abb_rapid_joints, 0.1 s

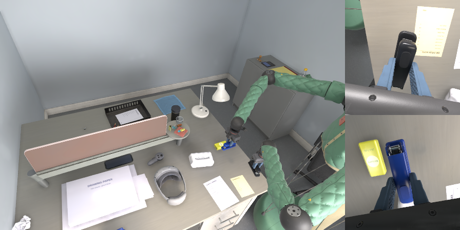R joints 80 21 -103 97 78 -74 31, 719 60 150, 0 0 -100, -75 67 0, 27. L joints 70 54 -101 132 62 -79 26, 508 183 151, 0 0 -100, 84 55 0, 27. Torso joints 794. Base. Camera 801 1203 1345, 23 -70 -68, -92 -38 7
T_ROB_R: MoveAbsJ [80.1,21.3,-103.4,97.2,77.7,-74.2,30.5], vmax, fine, tool0;
T_ROB_R: g_MoveTo 26.8;
T_ROB_L: MoveAbsJ [70.4,53.6,-100.8,131.9,62.3,-78.9,25.5], vmax, fine, tool0;
T_ROB_L: g_MoveTo 26.8;
Set_torso [794.1];
Set_base [0.0,0.0,0.0];

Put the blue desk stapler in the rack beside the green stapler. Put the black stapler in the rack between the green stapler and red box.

T_ROB_R: MoveAbsJ [83.5,23.5,-101.7,100.8,80.6,-76.9,31.8], vmax, fine, tool0;
T_ROB_R: g_MoveTo 17.8;
T_ROB_L: MoveAbsJ [75.3,54.3,-98.6,133.0,68.7,-81.2,18.8], vmax, fine, tool0;
T_ROB_L: g_MoveTo 18.1;
Set_base [-0.2,0.0,0.0];
